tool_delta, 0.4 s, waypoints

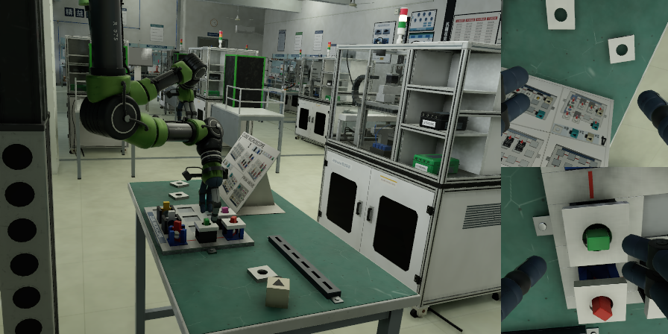R -88 434 1163, 0 100 2, -37 -2 93, 59, tips 0 -39 146, 12 37 147, -12 37 147. L -244 252 1654, 0 100 0, -53 0 85, 85, tips 0 51 146, 12 -51 146, -12 -51 147. Base. Camera 530, 2 24 97, 100 -7 0

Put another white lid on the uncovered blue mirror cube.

R441346498500500494526t500488500i500513500m500513500 L500500500500500500499t500500500i500501501m500501500 B500500500
